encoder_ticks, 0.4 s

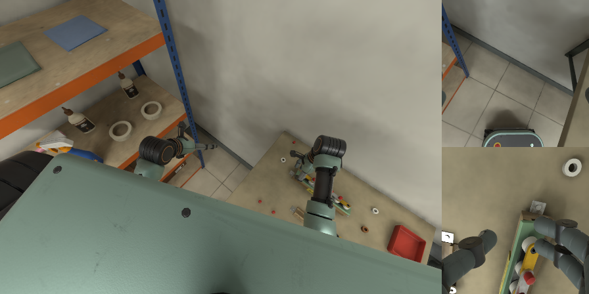R joints 5 1 98 1 -103 8, 441 -244 984, 0 0 -100, 99 -15 0, 34, tips 0 -26 145, 12 25 147, -12 25 147. L joints -28 4 138 12 -72 96, 393 204 1095, 60 -17 -78, -2 -98 20, 126, tips 0 75 145, 12 -74 147, -12 -74 147. Torso joints 945. Base. Camera 113 18 1687, 44 13 -89, 29 -96 0
2102,2058,3165,2056,877,2145,34,0,-26,145,12,25,147,-12,25,147,1727,2091,3622,2184,1226,3140,126,0,75,145,12,-74,147,-12,-74,147,945,0,0,2048

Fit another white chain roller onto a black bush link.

2261,2006,2897,2008,990,2301,34,0,-26,145,12,25,147,-12,26,147,1726,2090,3623,2184,1226,3140,126,0,75,145,12,-74,147,-12,-74,147,945,0,0,2048
